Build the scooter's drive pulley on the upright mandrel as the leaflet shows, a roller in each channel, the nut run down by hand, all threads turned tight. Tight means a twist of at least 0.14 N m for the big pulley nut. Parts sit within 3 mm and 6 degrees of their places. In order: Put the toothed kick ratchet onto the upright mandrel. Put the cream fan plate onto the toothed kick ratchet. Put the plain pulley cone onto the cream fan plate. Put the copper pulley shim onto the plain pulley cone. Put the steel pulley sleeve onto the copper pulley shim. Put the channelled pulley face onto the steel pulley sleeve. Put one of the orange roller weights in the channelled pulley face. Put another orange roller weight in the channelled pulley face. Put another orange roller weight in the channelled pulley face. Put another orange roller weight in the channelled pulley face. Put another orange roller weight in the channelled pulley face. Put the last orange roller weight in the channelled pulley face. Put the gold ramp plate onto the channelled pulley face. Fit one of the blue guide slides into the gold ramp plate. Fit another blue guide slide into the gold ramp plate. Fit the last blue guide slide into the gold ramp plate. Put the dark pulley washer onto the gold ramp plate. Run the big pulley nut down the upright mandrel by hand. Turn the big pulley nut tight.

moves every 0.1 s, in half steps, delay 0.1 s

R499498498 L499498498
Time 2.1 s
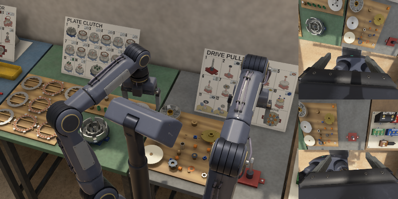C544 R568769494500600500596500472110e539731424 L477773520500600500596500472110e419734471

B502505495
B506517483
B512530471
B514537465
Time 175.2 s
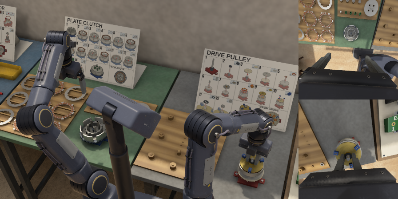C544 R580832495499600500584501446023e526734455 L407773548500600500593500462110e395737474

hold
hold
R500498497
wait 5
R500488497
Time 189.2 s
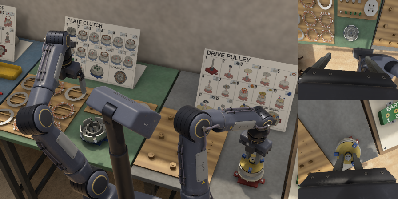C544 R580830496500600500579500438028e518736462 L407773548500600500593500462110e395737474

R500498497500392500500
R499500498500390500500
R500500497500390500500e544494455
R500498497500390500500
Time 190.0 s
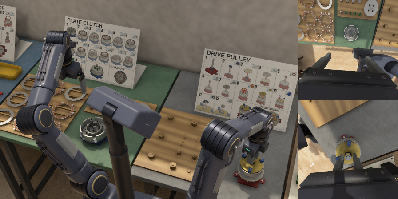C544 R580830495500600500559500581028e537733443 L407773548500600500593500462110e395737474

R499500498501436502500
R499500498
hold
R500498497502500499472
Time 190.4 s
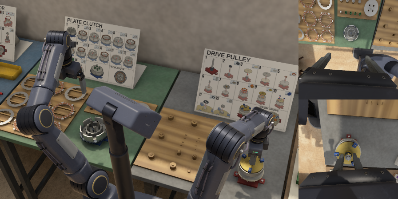C544 R580830496500600500524500597028e540733440 L407773548500600500593500462110e395737474

hold
hold
hold
hold
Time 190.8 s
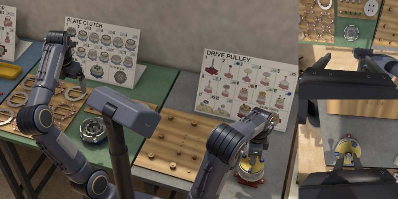C544 R580829495500600501524499597022e540733439 L407773548500600500593500462110e395737474

hold
hold
hold
R499500498498546501500e485498517
R499500498498590501500
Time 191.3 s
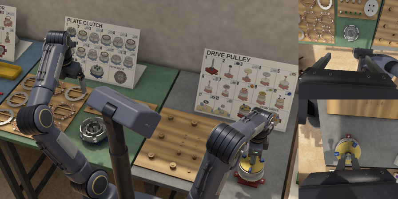C544 R580830496500600501527499596018e540733439 L407773548500600500593500462110e395737474

R499500498500608500500e470496526
R499500498500610500500
R499500498500610500500
R499500498500608500500e460502539
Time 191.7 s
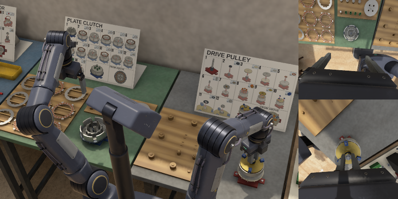C544 R580830495500600500587500549018e535733444 L407773548500600500593500462110e395737474

R500500500500610500500
R500500500500608500500
R500500500500610500500e452512556
R502500499500608500500
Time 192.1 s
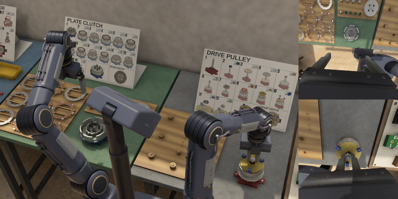C544 R580830495500600500595500470018e526733453 L407773548500600500593500462110e395737474

R502500499500608500500
R502500499500610500500e454528562
R502500499500608500500
R502500499500610500500
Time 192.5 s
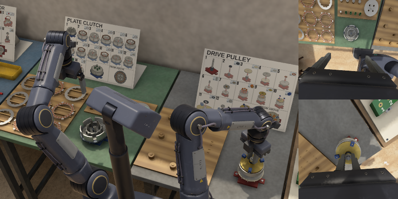C544 R580830495500600500545500411018e516738465 L407773548500600500593500462110e395737474

R503500498500608500500e464538564
R503500498500610500500
R503500498500608500500
R503500498500610500500
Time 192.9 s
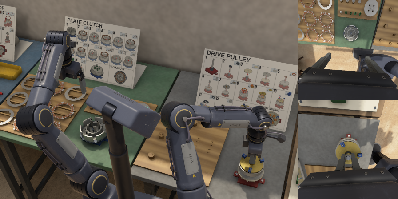C544 R580830496500600500467500406018e508745478 L407773548500600500593500462110e395737474

R502500496500610500500e478552556
R502500496500610500500
R502500496500610500500
R502500496500610500500
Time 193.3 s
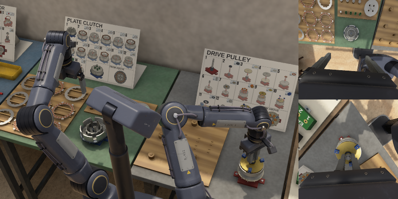C544 R580830496500600500409500458018e504756489 L407773548500600500593500462110e395737474

R502500496500610500500e493556546
R501500494500612500500
R501500494498610501500
R499500496498604501500e502550534
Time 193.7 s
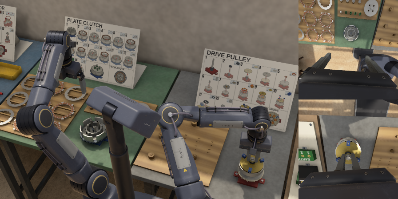C544 R580830496500600501407500537018e502766498 L407773548500600500593500462110e395737474

R499500496498564501500
hold
hold
R499500496500500500500
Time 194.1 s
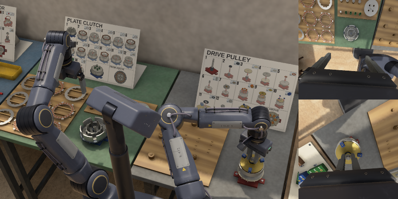C544 R580830496500600501428500570018e502773502 L407773548500600500593500462110e395737474

hold
hold
R499500496498498501510
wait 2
R500500497500500500500
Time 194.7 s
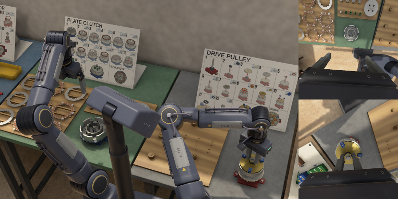C544 R580830496500600500428500569028e502773502 L407773548500600500593500462110e395737474

R500500497500492500500
R500500497500456500500
R500498497500414500500e499462476
R502498499500394500500
